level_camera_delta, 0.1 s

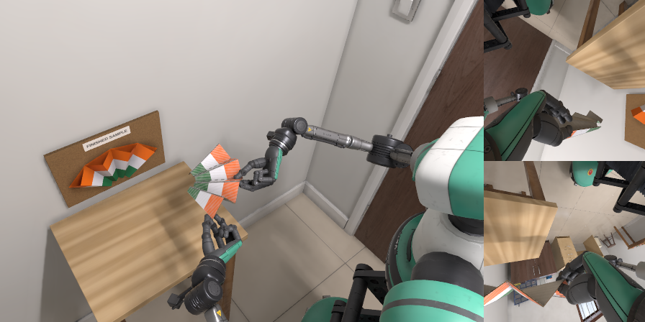R 40 776 654, -90 -3 -42, 27 73 -63, 0, tips 14 40 123, 24 51 125, 6 50 125, -10 43 56, -22 42 51. L -27 780 520, -28 -15 95, -67 -68 -30, 6, tips 15 -34 124, 24 -52 125, 6 -58 125, -10 -40 66, -21 -39 59. Base. Camera 1002, 5 73 68, 100 -6 0

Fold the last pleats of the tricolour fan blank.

R500500500t506531484i495483491m499482488r500499500l501499500 L500500500500500500494t500495500i500502500m500505500r500500500l500500500 B500500500
